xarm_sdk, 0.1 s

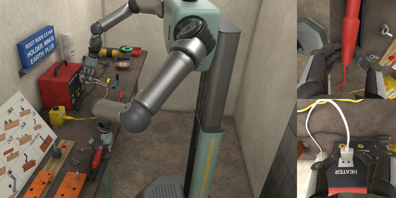R 554 -410 138, 27 -3 -96, 11 99 1, 28, tips 0 -22 144, 23 77 145, 0 23 146, -23 77 145. L 453 157 23, 20 -8 -98, 97 -13 21, 26, tips 0 24 145, 23 -20 146, 0 -20 146, -23 -18 146. Base. Camera 329 1098 900, -9 -85 -53, -100 9 3
right.set_servo_cartesian([554.2, -409.8, 138.1, 179.7, 15.6, 173.4])
right.set_gripper_position(189)
right.move_thumb(0.0, -22.3, 144.4)
right.move_index(23.0, 77.1, 144.9)
right.move_middle(0.0, 23.4, 146.0)
right.move_ring(-23.0, 77.4, 145.2)
left.set_servo_cartesian([452.8, 156.5, 23.2, 168.0, 3.1, 81.5])
left.set_gripper_position(175)
left.move_thumb(0.0, 23.7, 144.8)
left.move_index(23.0, -19.5, 145.8)
left.move_middle(0.0, -19.9, 146.2)
left.move_ring(-23.0, -18.5, 146.1)
base.move(0.0, 0.0, 0.0)

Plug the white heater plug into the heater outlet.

right.set_servo_cartesian([562.8, -412.3, 137.9, 179.7, 15.6, 173.3])
right.set_gripper_position(87)
right.move_thumb(0.0, -4.6, 138.0)
right.move_index(23.0, 77.2, 144.9)
right.move_middle(0.0, -3.6, 134.9)
right.move_ring(-23.0, 76.5, 145.2)
left.set_servo_cartesian([452.6, 156.7, 23.9, 167.9, 3.0, 81.5])
left.set_gripper_position(74)
left.move_thumb(0.0, 1.8, 135.9)
left.move_index(23.0, -6.6, 140.8)
left.move_middle(0.0, -6.4, 141.4)
left.move_ring(-23.0, -8.4, 142.9)
base.move(0.1, 0.0, 0.0)
